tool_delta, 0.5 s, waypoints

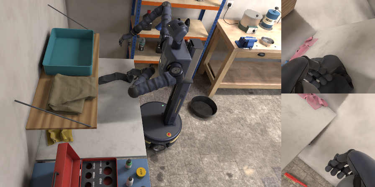R 16 1309 1834, -9 100 -2, -98 -9 -20, 55, tips 15 12 124, 21 82 125, 4 82 125, -13 82 122, -27 84 109. L 104 1368 1454, -27 96 10, 89 29 -34, 42, tips 15 -18 124, 21 -75 125, 4 -75 125, -13 -75 122, -28 -77 109. Base. Camera 2204, 10 73 68, 99 -13 0

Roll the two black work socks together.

R500500500t500500500i500500500m500501500r500500500l500499500 L499500512t500500500i500500500m500500500r500500500l500500500 B500500500
